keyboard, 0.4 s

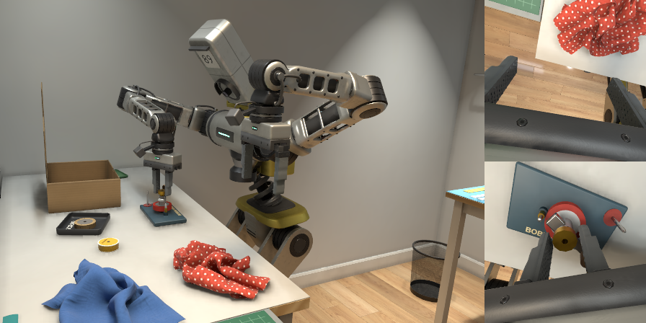R -228 393 1240, 0 100 0, -88 0 48, 33. L 51 229 823, 0 100 0, -50 0 87, 110. Base. Camera 477, 1 23 97, 100 -5 0

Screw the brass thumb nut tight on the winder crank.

R> x33
